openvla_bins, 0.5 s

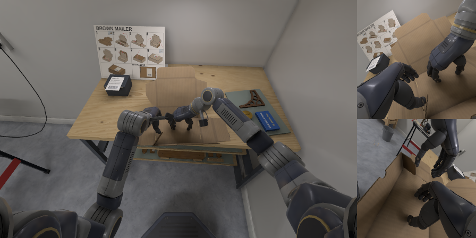R 13 43 736, -1 61 79, -99 -8 6, 54, tips 15 12 124, 21 81 125, 4 81 125, -12 82 122, -27 84 109. L -87 24 677, 19 53 83, 6 83 -55, 54, tips 15 -12 125, 21 -81 125, 4 -81 125, -12 -82 122, -28 -84 109. Base. Head 0 52. Camera 1473, 0 -62 -79

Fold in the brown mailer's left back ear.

128 128 128 128 128 128 140 128 128 128 128 128 128 128 128 128 128 128 128 128 128 128 78 85 157 85 141 131 143 128 128 128 128 128 128 128 128 128 128 128 128 128 128 128 128 128 128 128 128
